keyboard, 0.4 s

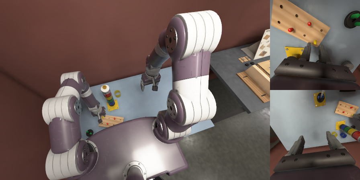R 88 608 368, 0 100 0, -95 0 -30, 76. L -274 922 282, 0 100 0, -98 0 -20, 30. Base. Camera 1000, 0 87 49, 100 0 0

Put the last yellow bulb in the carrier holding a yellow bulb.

L> a1 f31
